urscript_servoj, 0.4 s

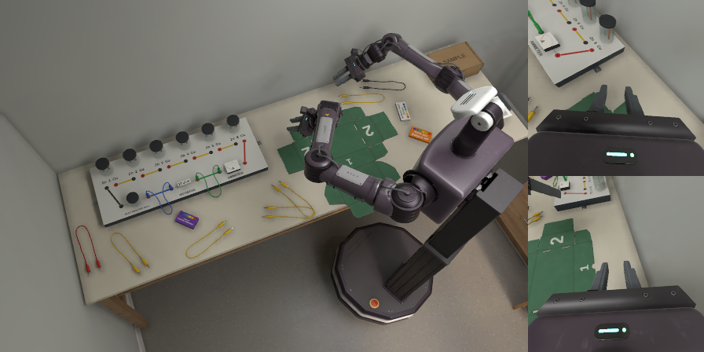R joints 55 37 -42 50 -66 8 -155, 679 -231 1001, 38 67 -64, 86 -50 -1, 27. L joints 80 16 -99 77 -64 -53 -9, 657 85 1004, 69 26 -67, 42 -90 9, 32. Torso joints 839. Base. Camera -22 912 2612, 33 -32 -89, -70 -71 0
servoj([0.9526, 0.6453, -0.7247, 0.8754, -1.1516, 0.1413, -2.7071]) # right
rq_move(192) # right
servoj([1.3988, 0.2872, -1.7210, 1.3368, -1.1232, -0.9283, -0.1607]) # left
rq_move(181) # left
set_torso([0.839])
set_base([0.000, 0.000, 0.0000])

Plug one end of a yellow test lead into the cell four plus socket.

servoj([0.9511, 0.6495, -0.7233, 0.8749, -1.1533, 0.1460, -2.7099]) # right
servoj([1.3984, 0.2809, -1.7183, 1.3352, -1.1311, -0.9319, -0.1554]) # left
set_base([-0.007, -0.016, -0.0080])
